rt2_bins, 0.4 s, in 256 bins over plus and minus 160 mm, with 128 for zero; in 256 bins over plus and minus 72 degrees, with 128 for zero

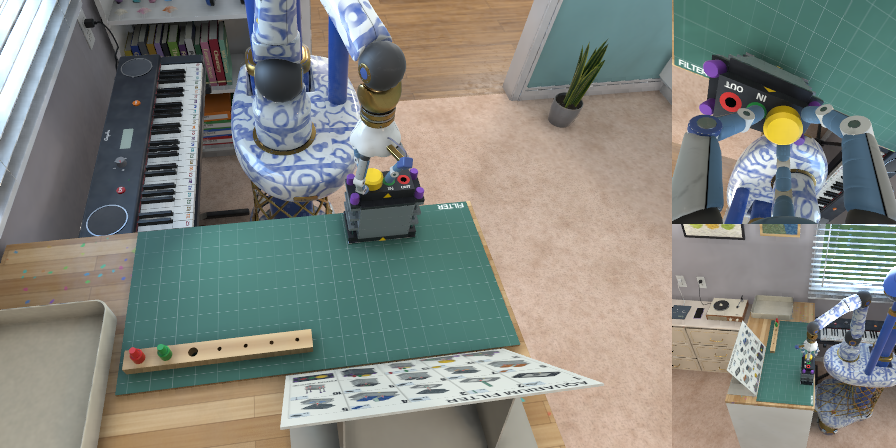R 350 165 180, 3 1 -100, -11 -99 -1, 49, tips 0 -34 146, 27 16 146, -28 15 146. Base. Camera 959 6 873, -59 9 -81, 12 99 2

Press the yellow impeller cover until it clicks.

0 128 128 134 128 128 128 162 128 128 129 128 128 128 128 129 128 128 128 128
